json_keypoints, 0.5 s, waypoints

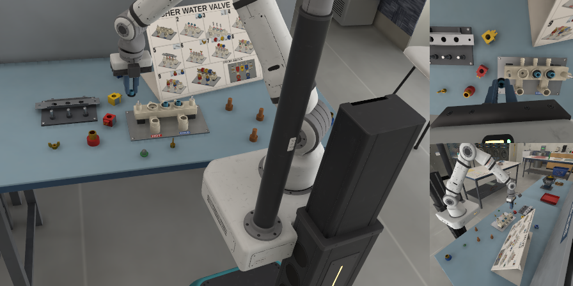R 496 312 129, 10 1 -99, -2 -100 -1, 14. Base. Camera -607 564 893, 68 -34 -65, -38 -92 9
{"arm": {"points": [483.7, 310.9, 248.3, 496.4, 328.9, 129.2, 495.7, 295.2, 128.8]}, "base": [0.0, 0.0, 0.000]}

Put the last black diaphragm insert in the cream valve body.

{"arm": {"points": [482.1, 246.6, 206.6, 496.1, 255.8, 87.4, 493.8, 235.9, 87.3]}, "base": [-0.2, 0.0, 0.000]}
